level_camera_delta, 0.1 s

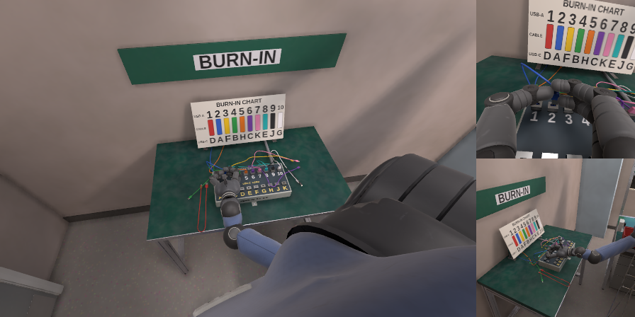R -66 843 623, -14 30 94, 98 -6 17, 1, tips 0 -15 159, 15 2 159, -15 15 161. Base. Head -35 50. Camera 953, 0 77 64, 100 0 0

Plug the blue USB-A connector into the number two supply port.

R500502500500499500499t500508495i500497498m500491495 B500500500 E501500
